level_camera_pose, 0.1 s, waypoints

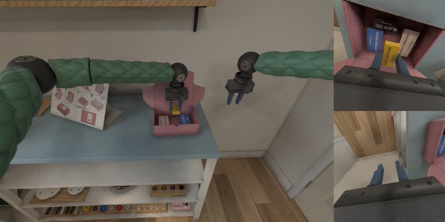R 336 399 636, -1 99 14, -100 0 -6, 34. L 45 446 648, -1 99 14, -100 0 -7, 34. Base. Head -2 35. Camera 561, 0 58 81, 100 0 0
R584600409499599514400500494034 L511612412499599514400500493034 B500500500 E500500

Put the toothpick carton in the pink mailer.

R584600409499599514400500493034 L511614413499599514400500494025 B500499500 E499500
